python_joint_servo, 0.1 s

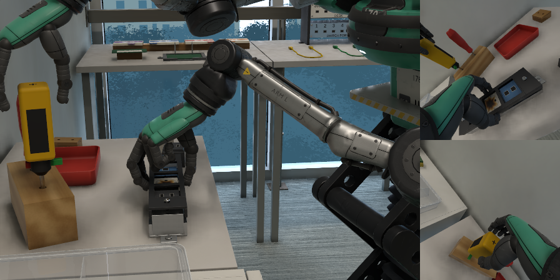R joints 79 9 -56 66 37 -81 38, 663 -10 209, 0 0 -100, 99 11 0, 64, tips 16 7 124, 21 86 126, 4 86 125, -13 87 122, -27 89 109. L joints 36 13 -52 107 8 -86 42, 467 -42 48, -1 0 -100, -97 24 0, 51, tips 15 -14 124, 24 -80 125, 6 -80 125, -10 -42 56, -22 -42 51. Torso joints 259. Base. Camera 690 822 394, -31 -90 -30, -94 33 -1
right.servo_j([1.375, 0.164, -0.969, 1.160, 0.639, -1.407, 0.658])
right.gripper.move(0.064)
right.move_thumb(0.016, 0.007, 0.124)
right.move_index(0.021, 0.086, 0.126)
right.move_middle(0.004, 0.086, 0.125)
right.move_ring(-0.013, 0.087, 0.122)
right.move_little(-0.027, 0.089, 0.109)
left.servo_j([0.635, 0.218, -0.909, 1.861, 0.143, -1.506, 0.733])
left.gripper.move(0.051)
left.move_thumb(0.015, -0.014, 0.124)
left.move_index(0.024, -0.080, 0.125)
left.move_middle(0.006, -0.080, 0.125)
left.move_ring(-0.010, -0.042, 0.056)
left.move_little(-0.022, -0.042, 0.051)
torso.move(0.259)
base.move(0.000, 0.000, 0.000)

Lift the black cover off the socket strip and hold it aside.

right.servo_j([1.426, 0.149, -0.944, 1.148, 0.657, -1.457, 0.640])
right.gripper.move(0.065)
right.move_index(0.021, 0.087, 0.126)
right.move_ring(-0.013, 0.088, 0.122)
left.servo_j([0.634, 0.219, -0.909, 1.865, 0.143, -1.508, 0.734])
left.gripper.move(0.036)
left.move_thumb(0.016, -0.034, 0.121)
left.move_index(0.023, -0.070, 0.124)
left.move_middle(0.006, -0.068, 0.123)
left.move_ring(-0.011, -0.042, 0.056)
left.move_little(-0.021, -0.041, 0.051)
